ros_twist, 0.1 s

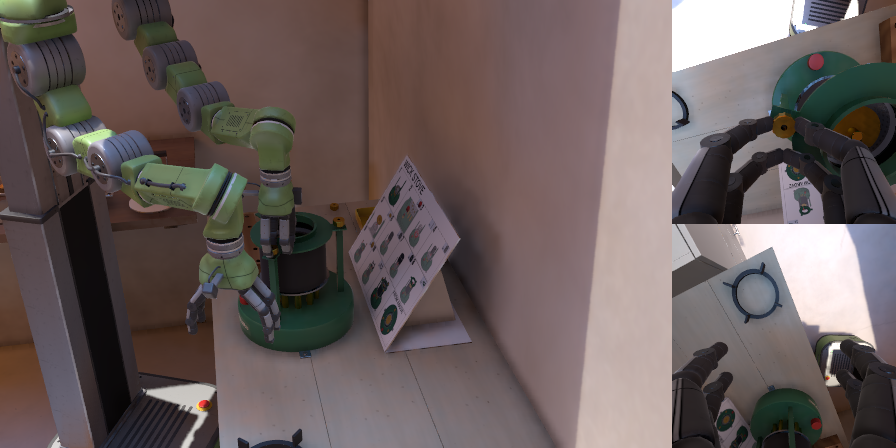R 551 -481 248, 0 0 -100, -100 -5 0, 119, tips 19 -67 146, 18 68 147, -18 67 147, -18 -68 147. L 542 -205 243, -1 0 -100, -14 99 0, 17, tips 19 16 146, 18 -17 146, -18 -5 142, -18 5 142. Base. Camera 1011 -1473 1034, -23 84 -48, 97 25 -2

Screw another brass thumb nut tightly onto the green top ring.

right_twist: {linear: {x: 0.000, y: 0.000, z: 0.000}, angular: {x: 0.00, y: 0.00, z: 0.00}}
right_gripper: {position: 0.119}
right_thumb: {thumb_x: 0.000, thumb_y: 0.000, thumb_z: 0.000}
right_index: {index_x: 0.000, index_y: 0.000, index_z: 0.000}
right_middle: {middle_x: 0.000, middle_y: 0.000, middle_z: 0.000}
right_ring: {ring_x: 0.000, ring_y: 0.000, ring_z: 0.000}
left_twist: {linear: {x: -0.009, y: -0.034, z: 0.000}, angular: {x: 0.02, y: -0.02, z: -2.20}}
left_gripper: {position: 0.003}
left_thumb: {thumb_x: 0.001, thumb_y: 0.008, thumb_z: 0.012}
left_index: {index_x: 0.000, index_y: -0.014, index_z: 0.010}
left_middle: {middle_x: 0.000, middle_y: 0.000, middle_z: 0.000}
left_ring: {ring_x: 0.000, ring_y: 0.005, ring_z: 0.010}
cmd_vel: {linear: {x: 0.000, y: 0.000}, angular: {z: 0.00}}
